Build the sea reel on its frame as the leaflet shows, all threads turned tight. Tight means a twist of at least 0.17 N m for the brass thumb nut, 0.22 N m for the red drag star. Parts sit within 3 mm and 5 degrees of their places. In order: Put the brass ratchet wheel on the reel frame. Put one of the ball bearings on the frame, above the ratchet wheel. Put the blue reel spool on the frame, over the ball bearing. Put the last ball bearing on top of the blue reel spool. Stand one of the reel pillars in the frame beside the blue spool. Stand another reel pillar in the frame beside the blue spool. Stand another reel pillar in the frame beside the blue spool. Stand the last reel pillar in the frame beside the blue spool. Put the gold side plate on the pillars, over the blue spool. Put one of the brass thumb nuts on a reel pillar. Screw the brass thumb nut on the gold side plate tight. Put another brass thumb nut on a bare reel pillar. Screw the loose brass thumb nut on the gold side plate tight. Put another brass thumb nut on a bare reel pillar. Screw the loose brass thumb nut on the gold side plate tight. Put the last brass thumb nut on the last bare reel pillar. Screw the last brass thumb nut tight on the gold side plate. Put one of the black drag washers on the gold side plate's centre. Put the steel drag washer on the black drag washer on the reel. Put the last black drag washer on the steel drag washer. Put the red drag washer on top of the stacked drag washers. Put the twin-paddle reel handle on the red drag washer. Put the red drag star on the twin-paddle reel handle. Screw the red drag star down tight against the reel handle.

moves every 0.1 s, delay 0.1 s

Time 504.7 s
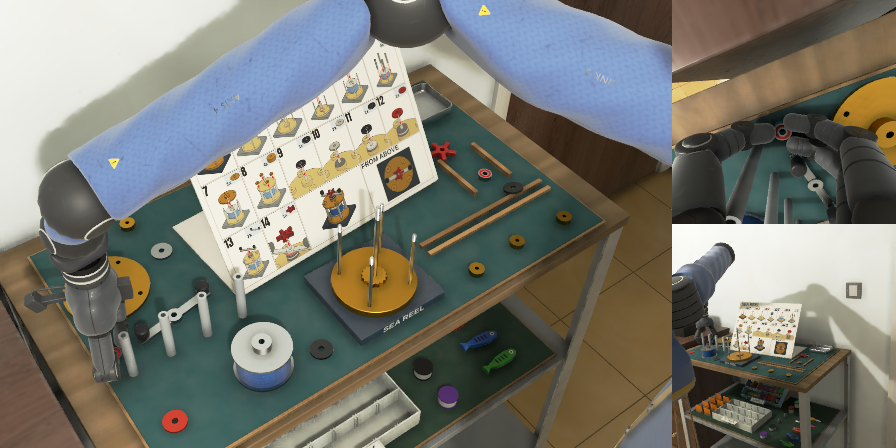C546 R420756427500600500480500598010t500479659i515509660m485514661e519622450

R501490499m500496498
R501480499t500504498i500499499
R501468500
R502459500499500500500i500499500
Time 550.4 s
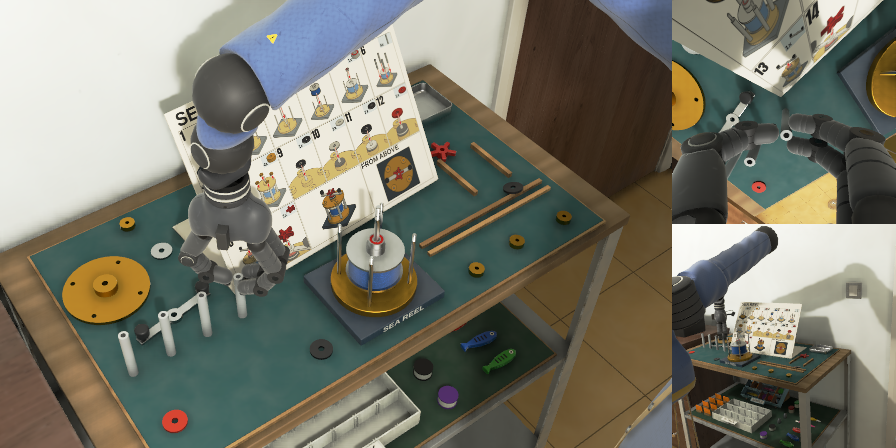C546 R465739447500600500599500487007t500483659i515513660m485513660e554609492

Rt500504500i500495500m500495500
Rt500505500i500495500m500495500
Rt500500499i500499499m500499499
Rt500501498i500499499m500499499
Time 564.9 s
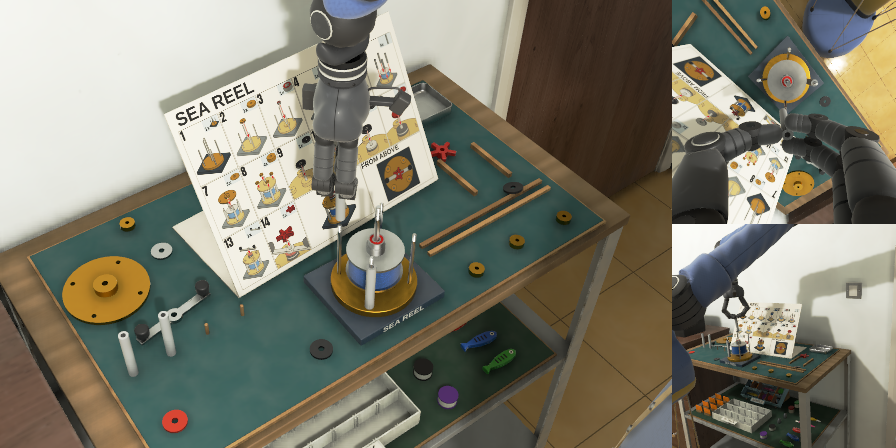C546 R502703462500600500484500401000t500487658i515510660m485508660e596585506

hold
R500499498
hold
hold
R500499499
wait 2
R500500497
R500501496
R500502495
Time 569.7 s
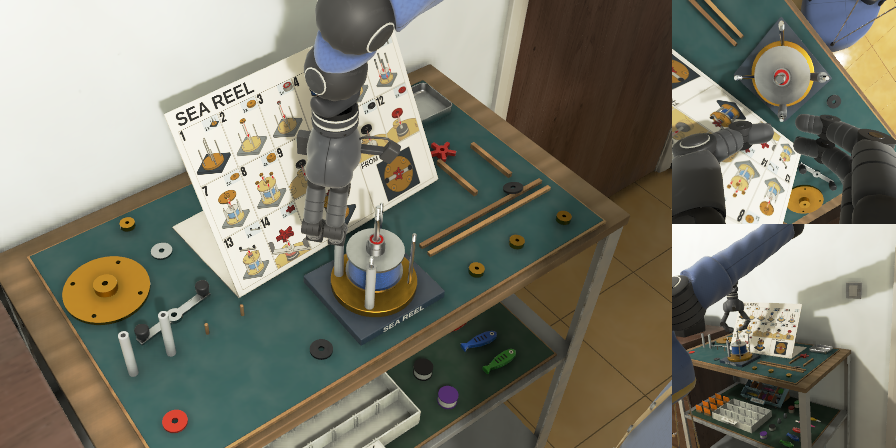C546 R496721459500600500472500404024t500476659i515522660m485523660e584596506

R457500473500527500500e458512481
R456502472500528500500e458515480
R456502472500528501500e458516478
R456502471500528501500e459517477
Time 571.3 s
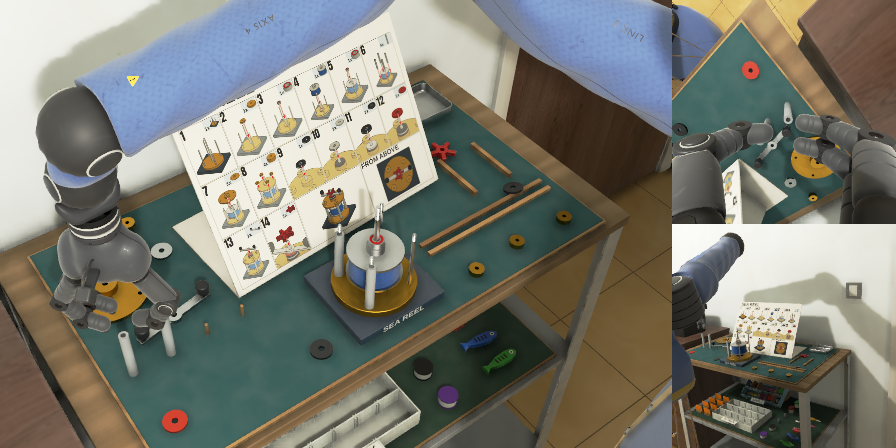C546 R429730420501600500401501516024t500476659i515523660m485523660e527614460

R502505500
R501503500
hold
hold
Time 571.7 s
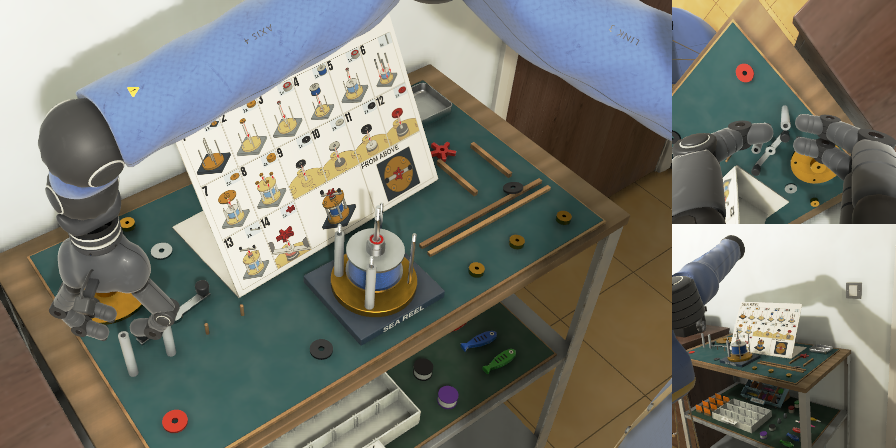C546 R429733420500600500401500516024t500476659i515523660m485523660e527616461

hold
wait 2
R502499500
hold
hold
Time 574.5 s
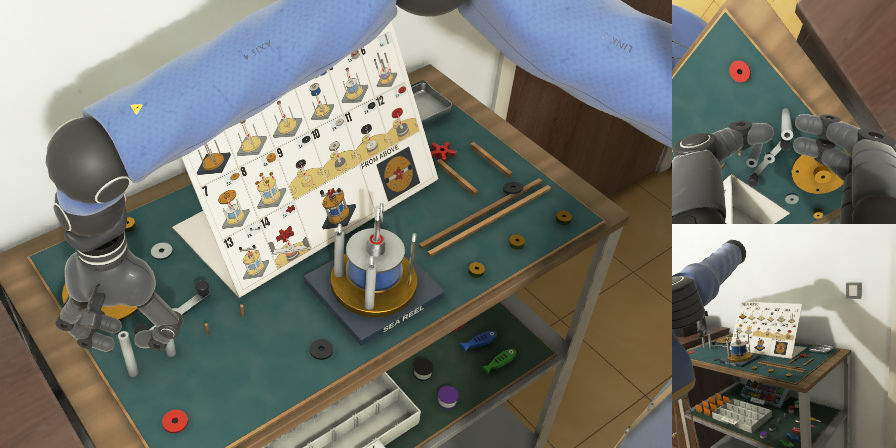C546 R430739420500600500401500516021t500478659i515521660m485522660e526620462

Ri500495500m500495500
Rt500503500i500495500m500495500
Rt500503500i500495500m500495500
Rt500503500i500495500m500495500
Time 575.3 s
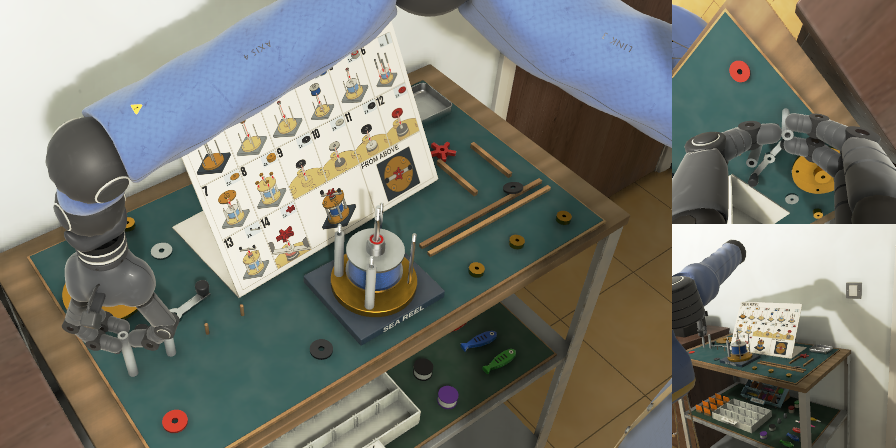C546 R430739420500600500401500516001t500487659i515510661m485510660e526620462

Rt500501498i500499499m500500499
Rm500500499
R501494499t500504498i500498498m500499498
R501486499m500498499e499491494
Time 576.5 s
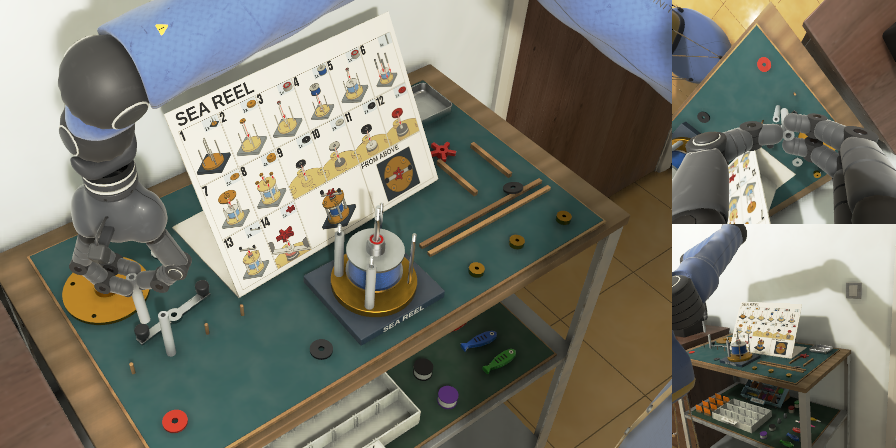C546 R441712427500600501401500516000t500488658i515509660m485509660e539597467

R546489527e536489539
R546489527e537491537
R546489526e538491534
R546489526e539492532
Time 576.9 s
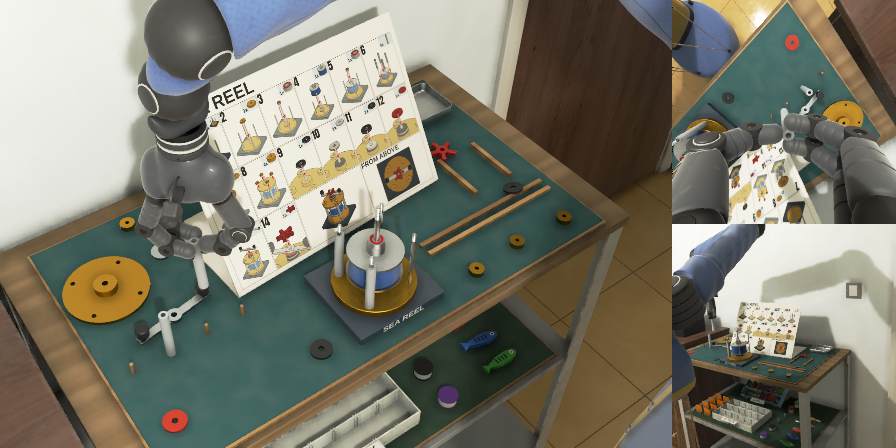C546 R460708439500600500401500516000t500488658i515509660m485509660e556592484

R545489526e540492530
R545490526e541493529
R545489526e542493527
R545489526e543494525
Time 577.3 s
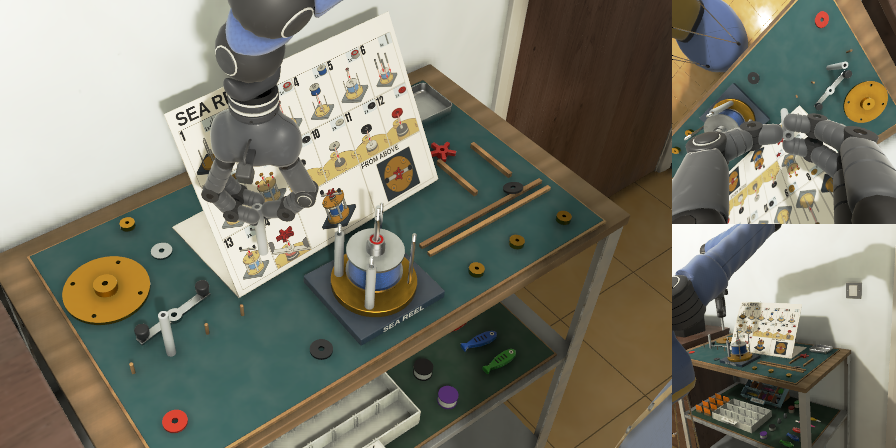C546 R478704449500600500401500516000t500488658i515509660m485509660e570588493

R545489525e544495523
R545489525e545496522
R545489526e547492518
R545490526e549481509
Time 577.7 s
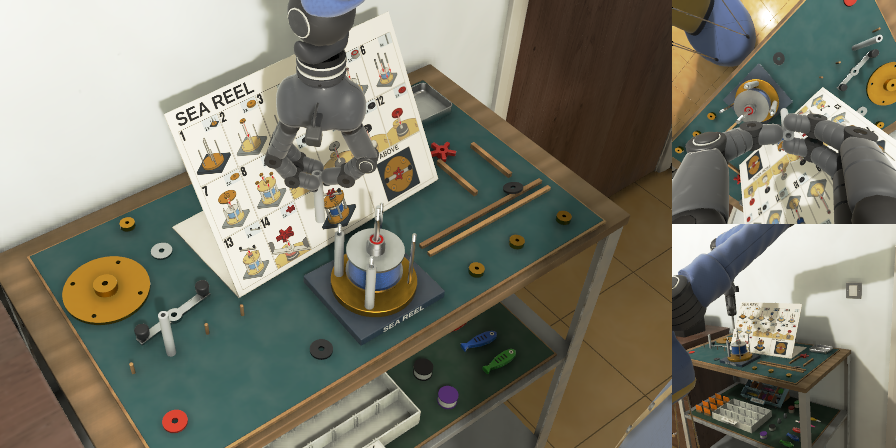C546 R500700462500600500401500516000t500488658i515509660m485509660e596584505

R542491524e546482506
R537492521e541492509
R528500516e529503511
R517508510e515508509
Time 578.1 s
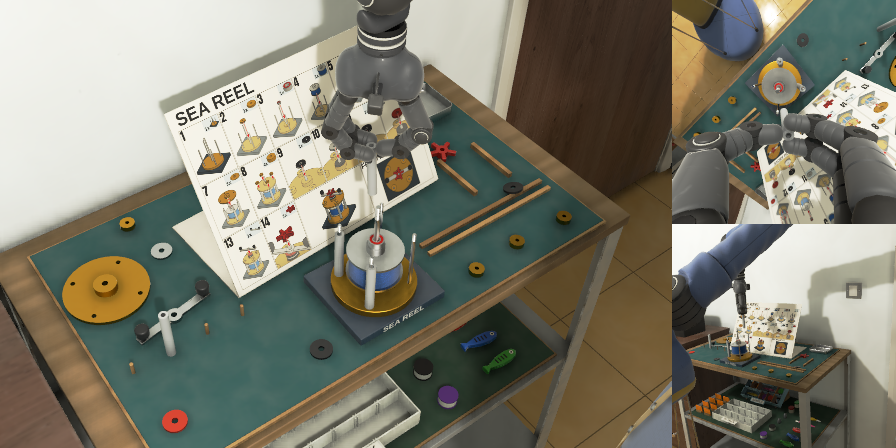C546 R516697471500600500401500516000t500488658i515509660m485509660e614580508

R508512504e505509507
R502511500e500507505
R500507498
R500504498
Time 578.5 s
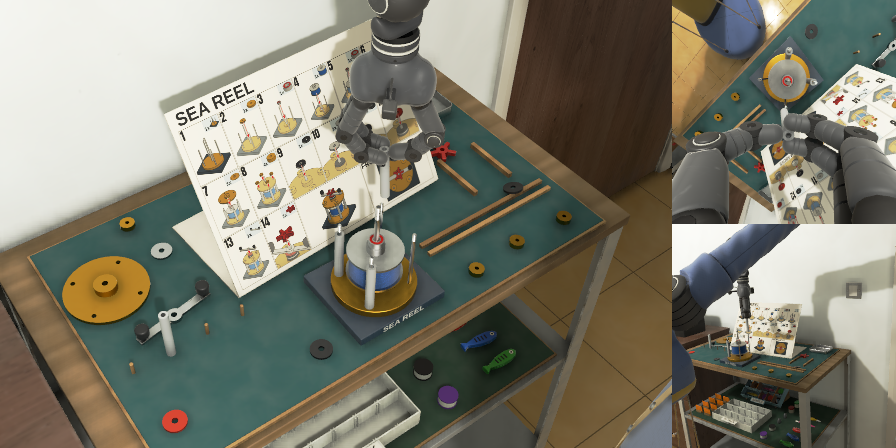C546 R518702473501600500401501516000t500488658i515509660m485509660e614582510

R501501498
hold
hold
hold
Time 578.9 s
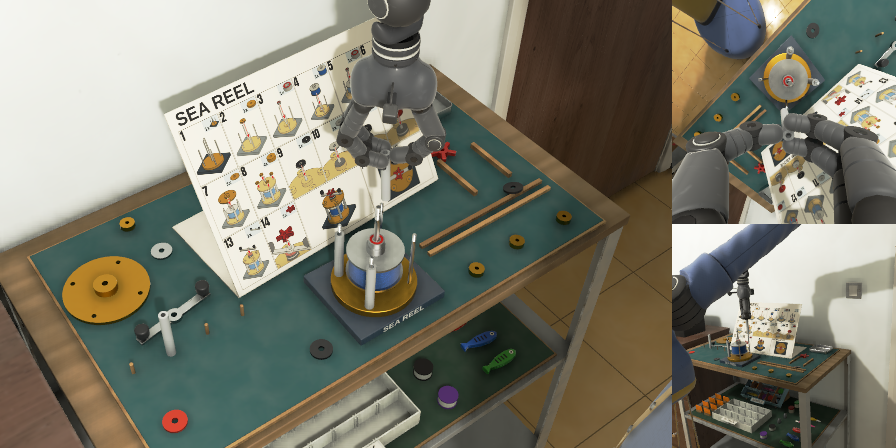C546 R518703473501600500401501516000t500488658i515509660m485509660e614583510

hold
hold
R499499498
R498499497
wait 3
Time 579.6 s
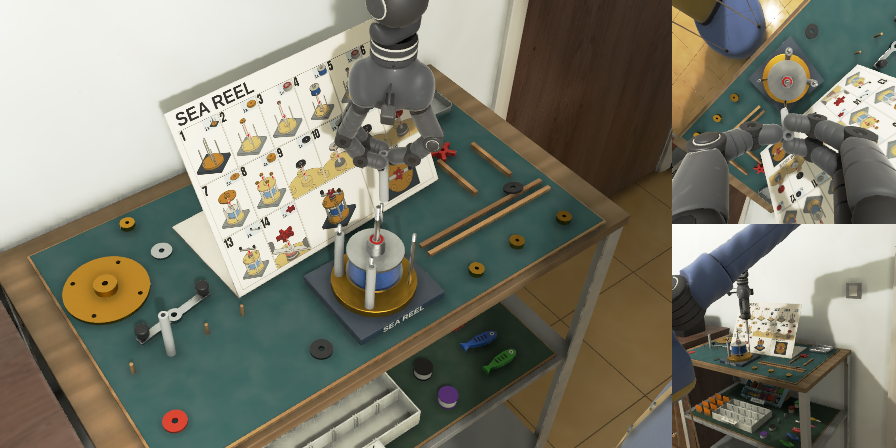C546 R518703472501600500401501516000t500488658i515509660m485509660e614583510

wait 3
R500499499
R499500500
R498502500
R499503499
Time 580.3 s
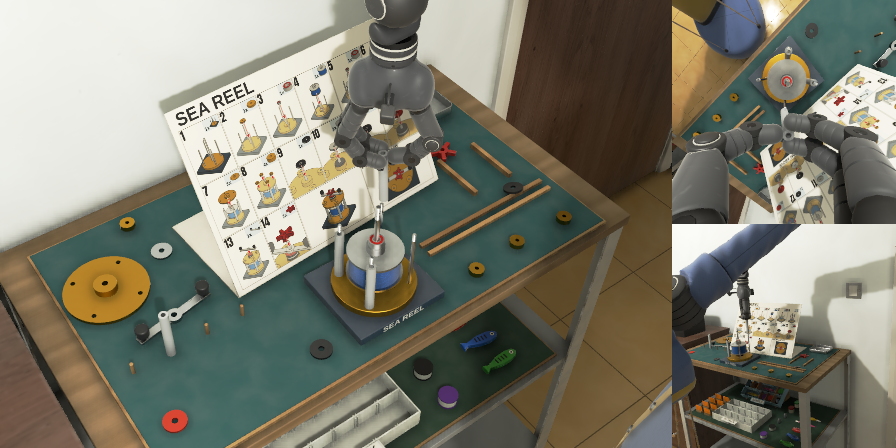C546 R517704473501600500401501516000t500488658i515509660m485509660e613583510

R500504498500500501500
R500505498
R500505498
R500504498
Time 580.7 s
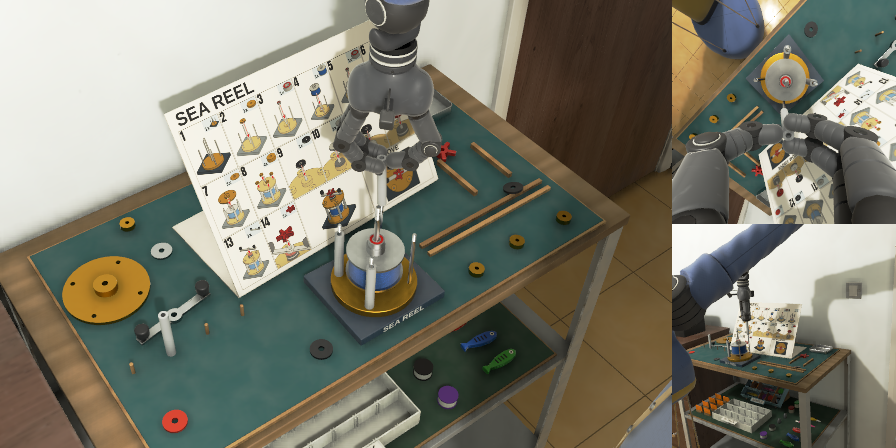C546 R517706473500600500401500516000t500488658i515509660m485509660e613585511

R500502498
hold
R500499499
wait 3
R501503498
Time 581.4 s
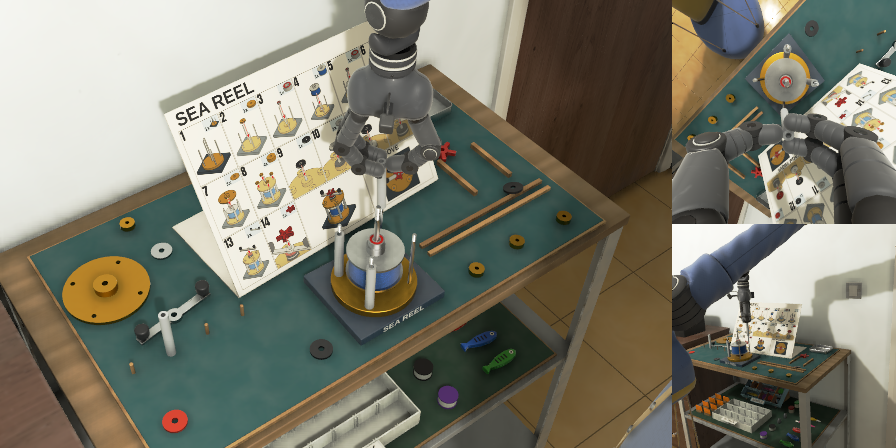C546 R517707473500600500401500516000t500488658i515509660m485509660e613585512

R502509497
R502514497e496507503
R502517498
R502524498
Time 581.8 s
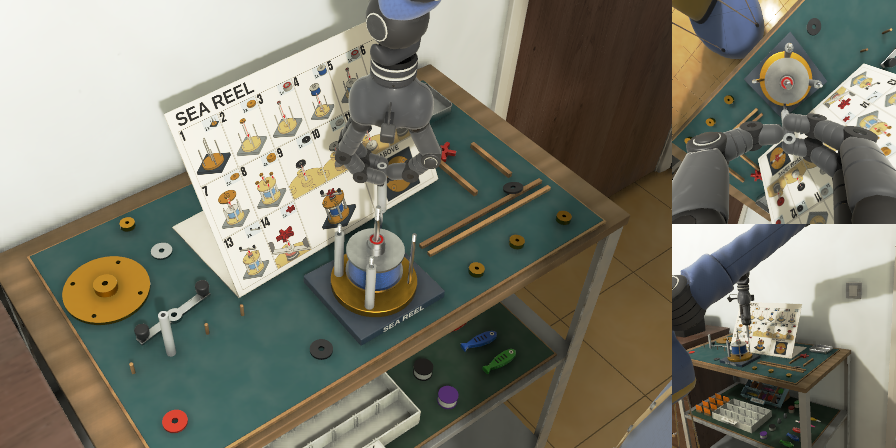C546 R518713472500600500401500516000t500488658i515508659m485509659e611588513

R501529498
R500528499
R500526499e491516505
R500522498
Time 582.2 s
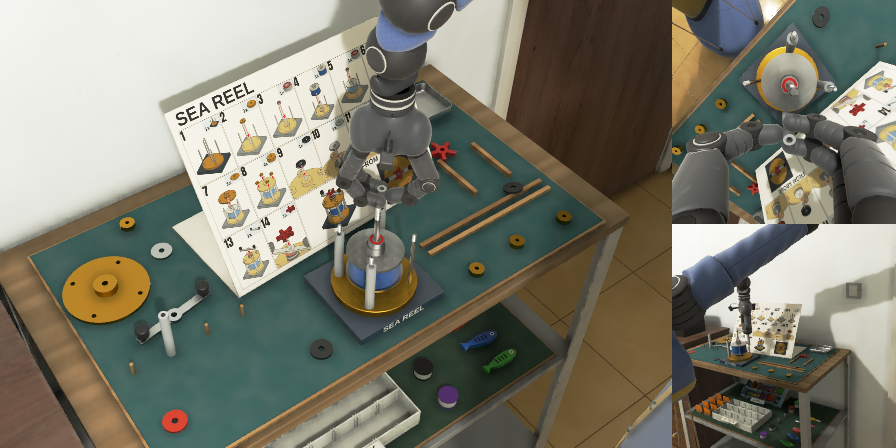C546 R518725473500600500401500516000t500488658i515508659m485509659e608595516

R500517498
R500511499
R500507499i500499500m500499500
R500504498
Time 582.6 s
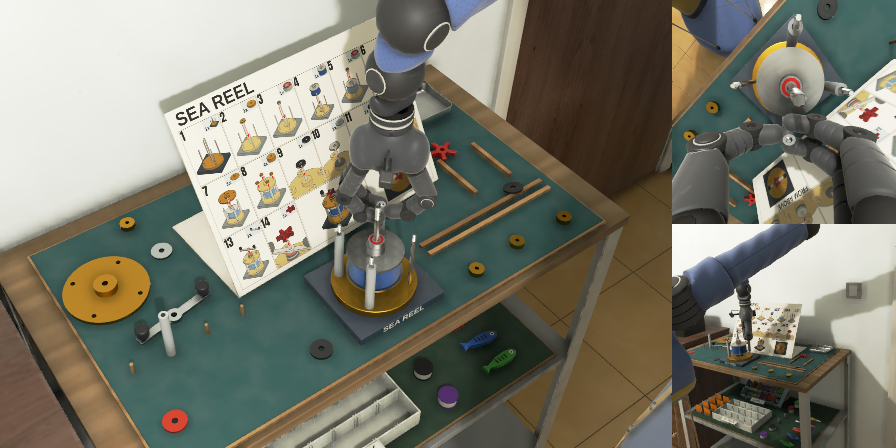C546 R518731472500600500401500516000t500488658i515508659m485509659e606599517

R500502498
hold
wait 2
Rt500500499i500501500m500500499
R500496499t500495500i500506500m500506500
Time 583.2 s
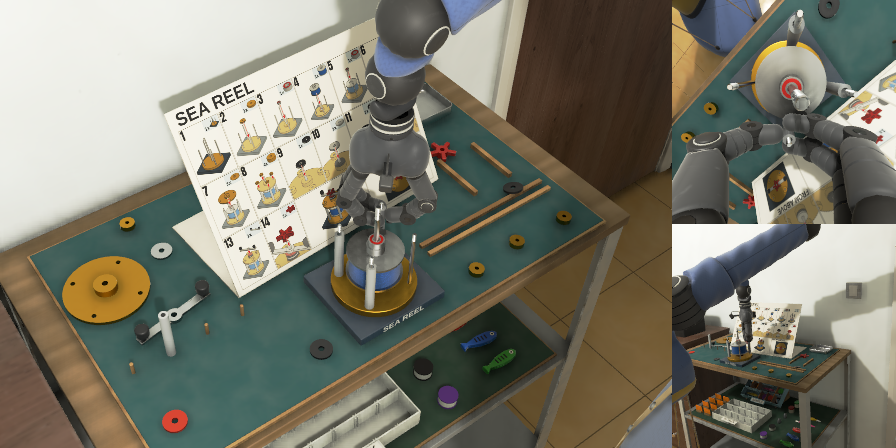C546 R518732472500600500401500516000t500488658i515508659m485509660e606599517

R500489499t500490501i500512501m500512501
R499481498t500489501i500514501m500513501
R500468498e508482493
R500458498e511475490
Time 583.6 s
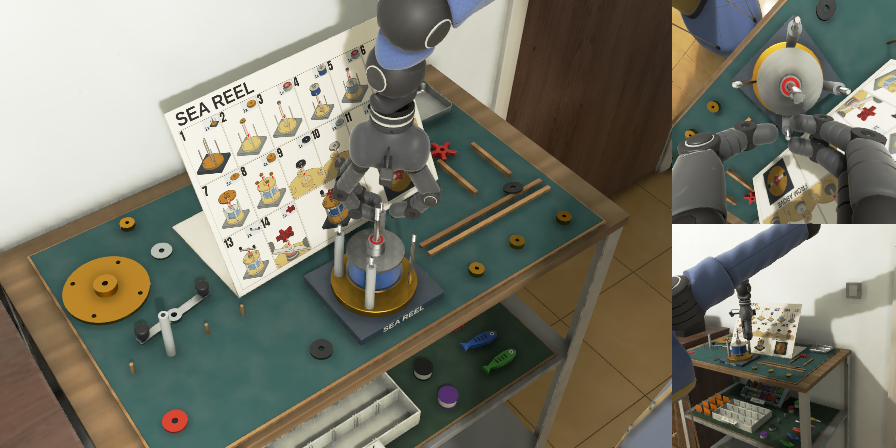C546 R518727472500600500401500516019t500478659i515520660m485520660e608595516

R499453497
R497456496
R488467492
R478481487e480489487
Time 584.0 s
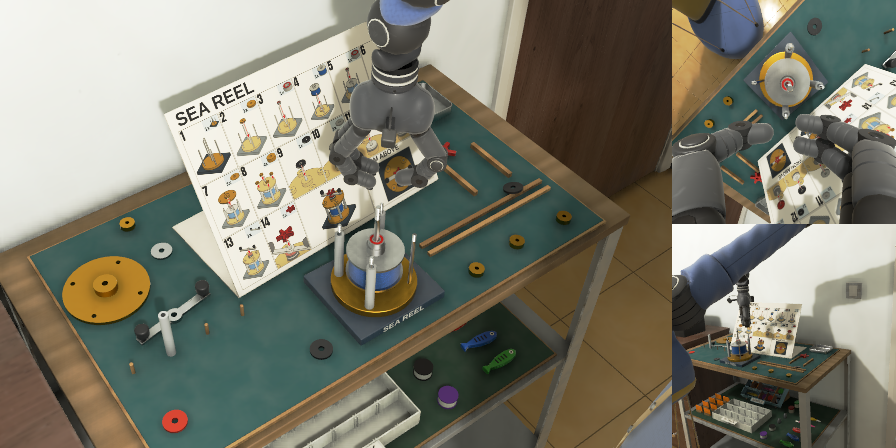C546 R518710472499600500401499516024t500476659i515523660m485523660e612587512

R467496480e464496486
R459506475e455504486
R456512473e450509484
R455513472e450511483
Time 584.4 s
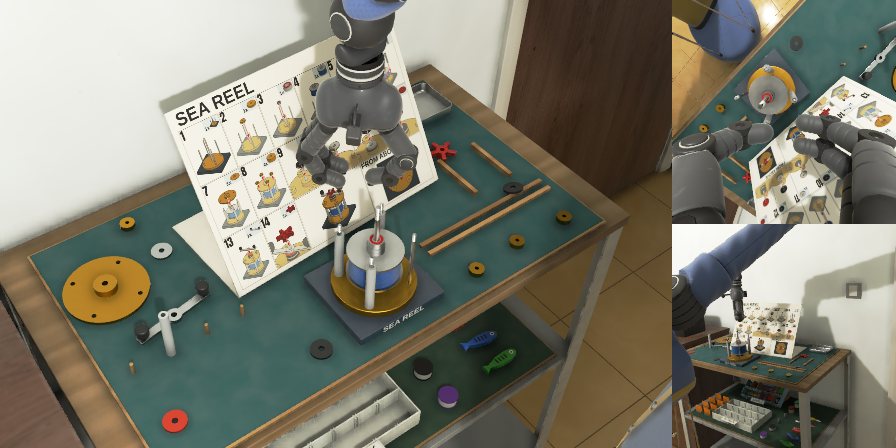C546 R502708463500600500401500516024t500476659i515523660m485523660e593585504

R455512472e451512481
R454512471e452514480
R454512471e453515478
R454513472e454515476
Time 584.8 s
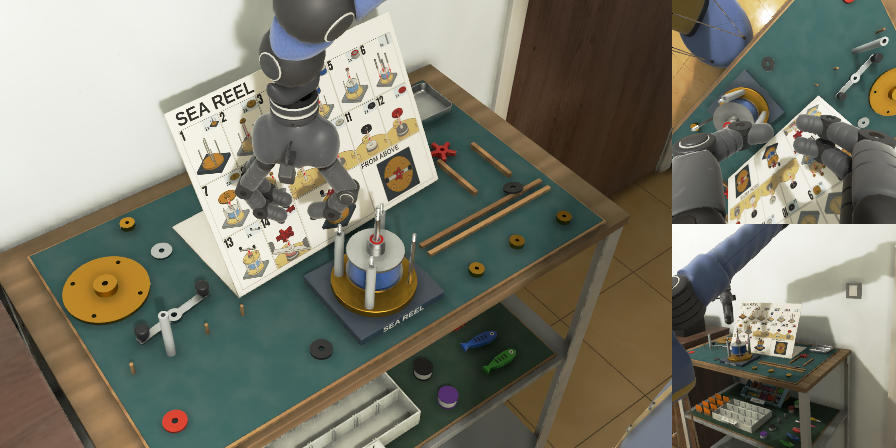C546 R482714452501600500401501516024t500476659i515523660m485523660e571589495

R454513473e456515474
R454513472e457516472
R454513472
R455512473
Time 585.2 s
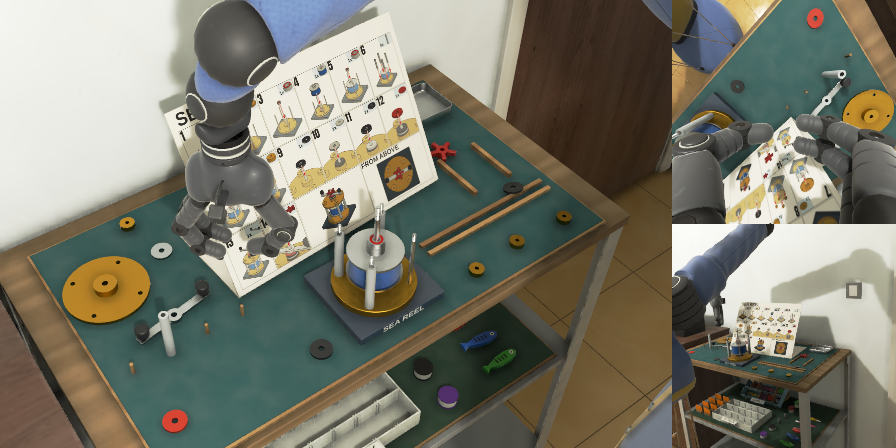C546 R462720441501600500401501516024t500476659i515523660m485523660e552595482

R458512474
R463513477e467516471
R473516483
R484516490501499501500
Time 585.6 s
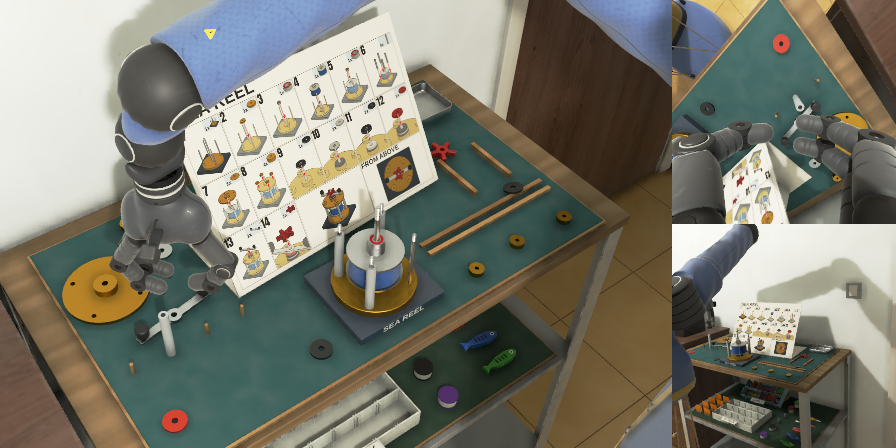C546 R446725432501600500401501516024t500476659i515523660m485523660e541601473

R493514496
R498510499500500501500
R501506500
R501503499
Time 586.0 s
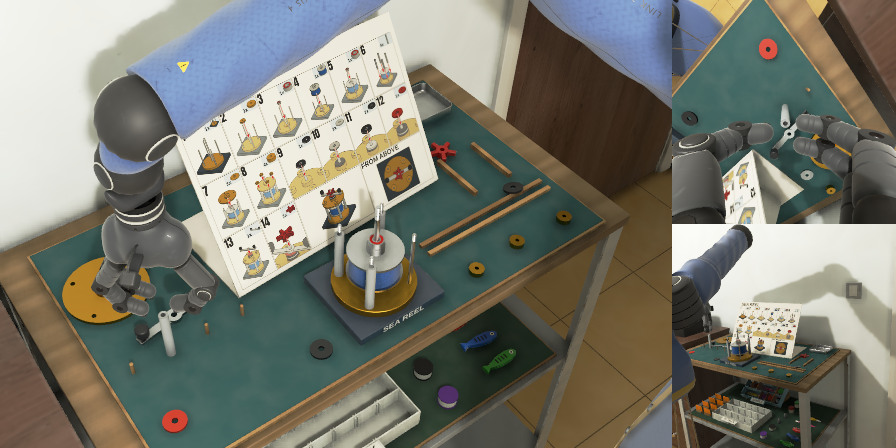C546 R441732429501600500401500516024t500476659i515523660m485523660e536606470

R501501499
hold
hold
hold
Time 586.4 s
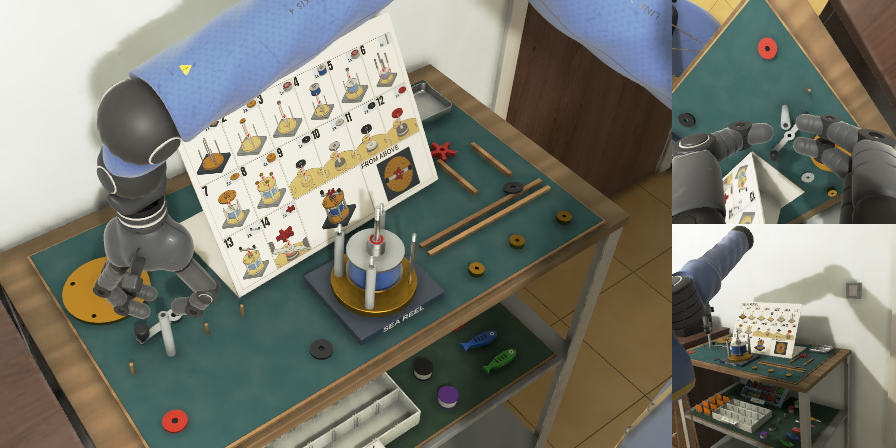C546 R442732429500600500401500516024t500476659i515523660m485523660e536606470

hold
hold
R501499499
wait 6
R501500499
R501503499
R500505499
R500505499
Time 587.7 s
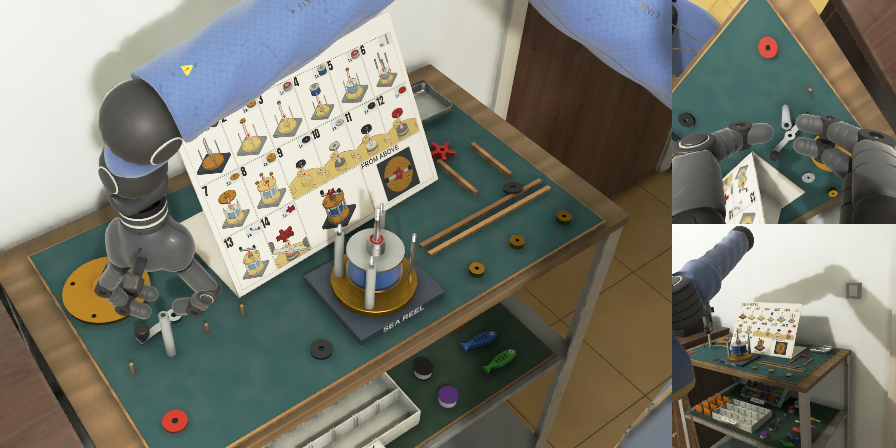C546 R442734429500600500401500516024t500476659i515523660m485523660e536607470

R500504499
R501505499
R501505499
R501505499
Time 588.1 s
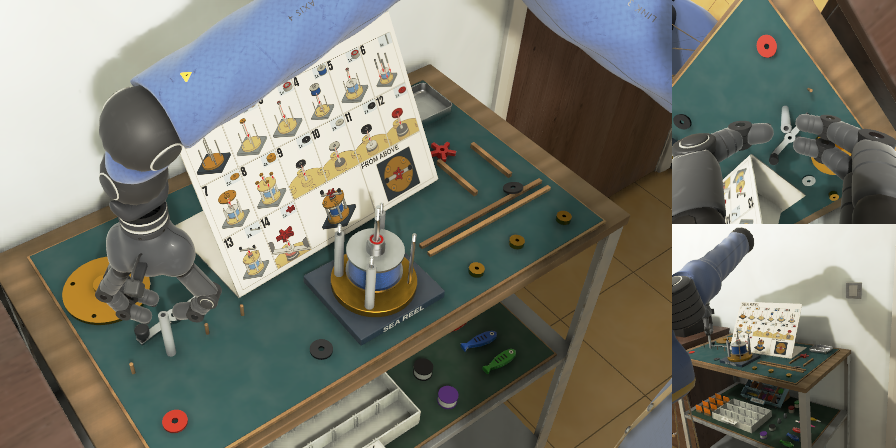C546 R442736429500600500401500516024t500476659i515523660m485523660e535609471

R500504499
R500504499e497503498
R500504499
R501503499
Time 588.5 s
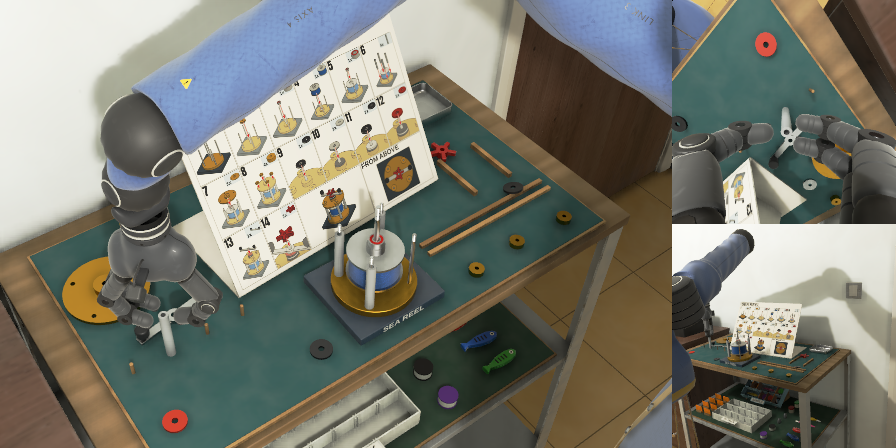C546 R442739430500600500401500516024t500476659i515523660m485523660e535610470

hold
R500499499
hold
hold
hold
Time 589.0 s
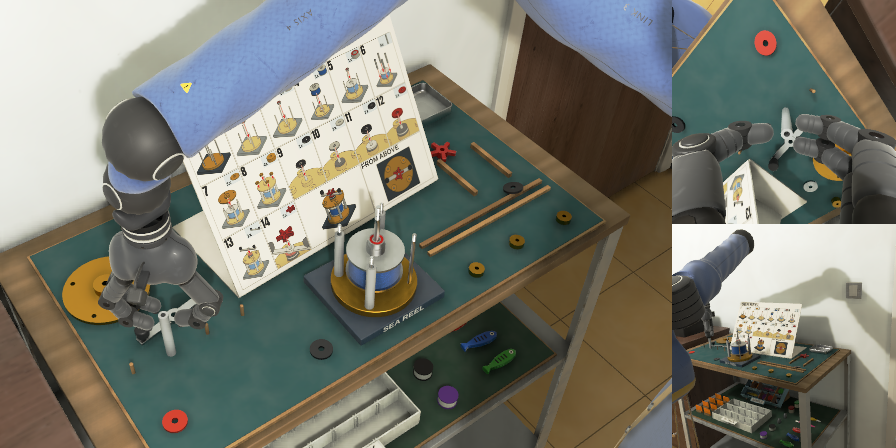C546 R442739429500600500401500516024t500476659i515523660m485523660e535610471

Rt500507500i500495500m500495500
hold
Rt500506500i500495500m500495500
Rt500503500i500495500m500495500
Rt500502500i500495500m500495500
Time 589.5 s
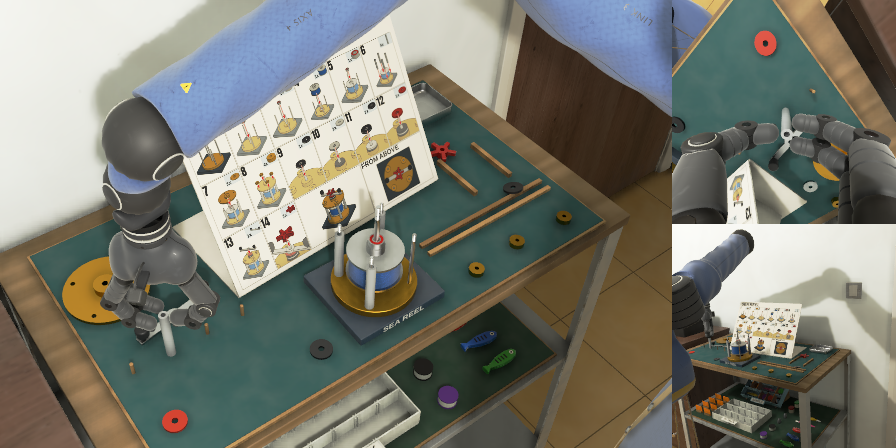C546 R442739429500600500401500516012t500483659i515517660m485517660e535610471

Rt500503500i500495500m500495500
Rt500503500i500495500m500495500
Rt500504500i500495500m500495500
Rt500504500i500495500m500495500
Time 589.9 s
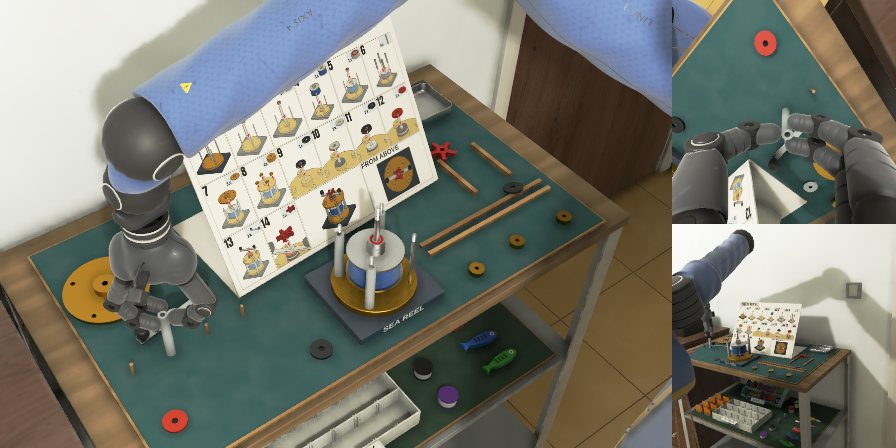C546 R442739429500600500401500516003t500486659i515511661m485511660e535610471

Rt500501500i500495500m500495500
Rt500500499i500499499m500499499
Rt500501498i500499498
R501497499t500504498i500497498m500498498
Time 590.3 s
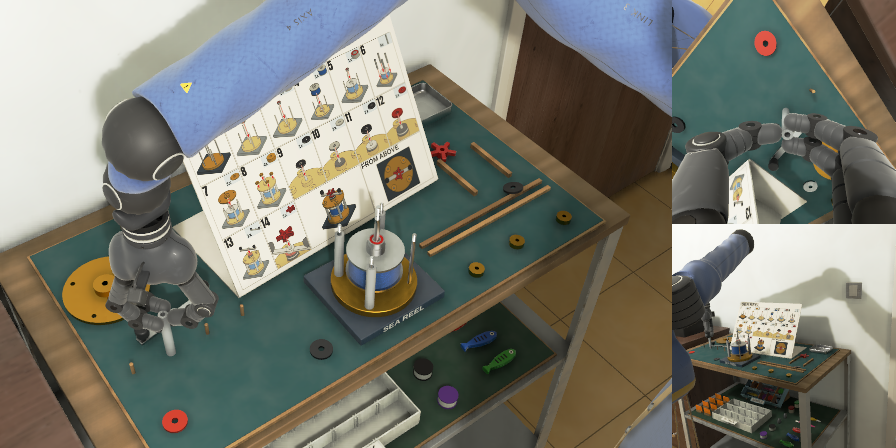C546 R442739429500600500401500516000t500487659i515509660m485509660e535610471

R501491499i500497499
R501483498
R502476498500499500500
R507472498500497500500e508482499
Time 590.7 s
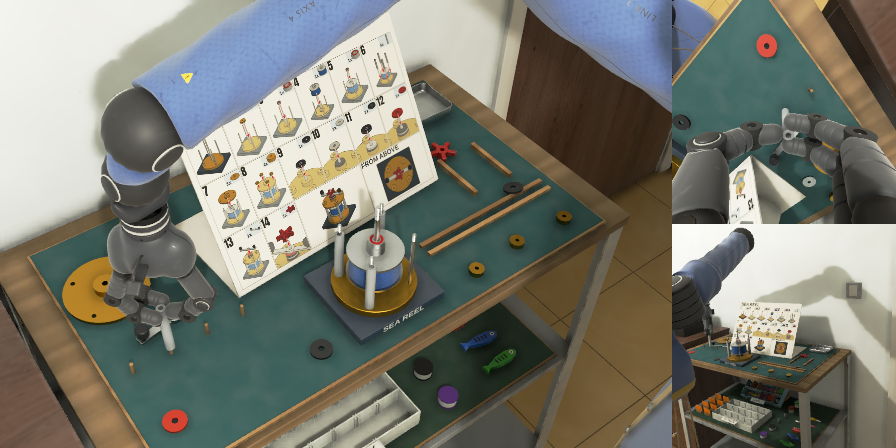C546 R442733429500600500401500515000t500488659i515509660m485508660e536607471

R517468498500493500500
R526464496500488500500
R534463496500485499500
R538464496500482499500e528468509
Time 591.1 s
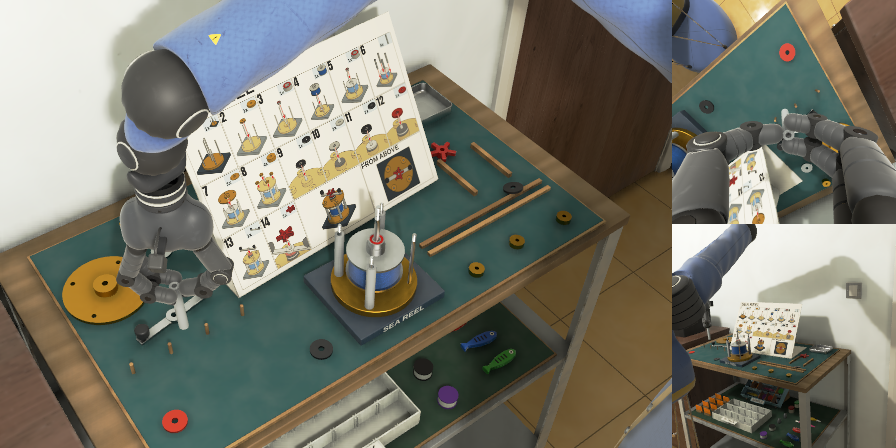C546 R452719428499600500400499500000t500488659i515509660m485508660e545594474

R541467499500480499500e532467511
R543469502500479499500e534470513
R545474507500477499500e537474516
R545478512500476499500e539477517
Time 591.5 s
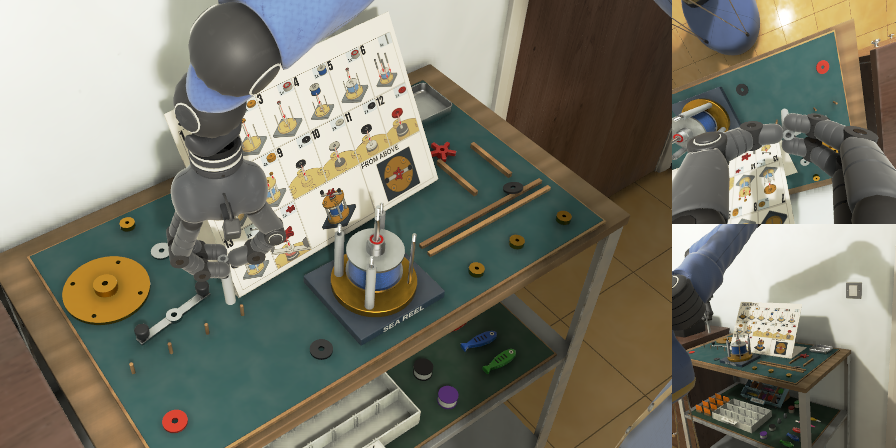C546 R468707429499600501404499473000t500488659i515509660m485508660e557583478

R546482516500475498500e541479518
R546486519500474498500e541482518
R546490522500474499500e543485519
R545491524500474499500e544487519
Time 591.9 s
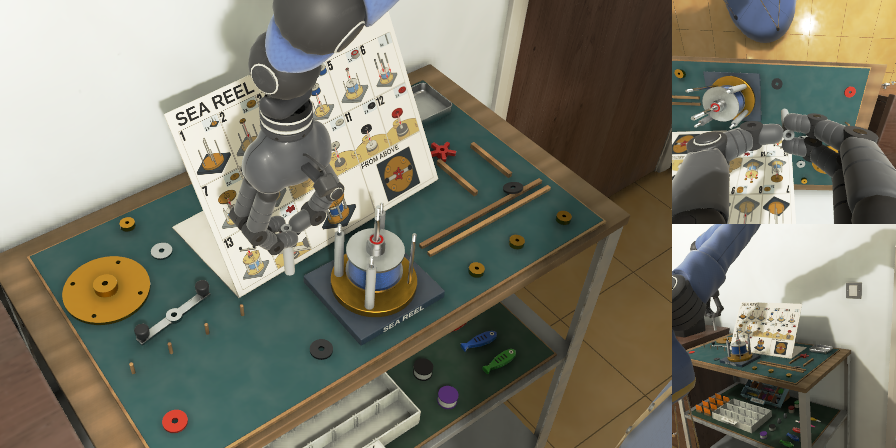C546 R490700438499600501423500436000t500488659i515509660m485508660e580572487

R545493525500474499500e545489518
R544494525500474499500e545491516
R545495525500474499500e546493515
R543496524500475499500e544495515
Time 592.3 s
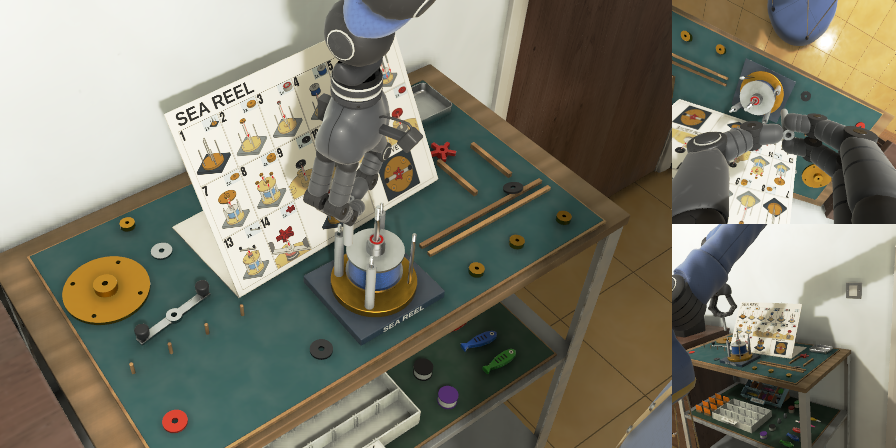C546 R510698449499600500454499411000t500488659i515509660m485508660e601567494

R539498522501478499500e539497513
R533502519501481499500e532501511
R523506513501486499500e520504509
R513509507500492499500e509506507
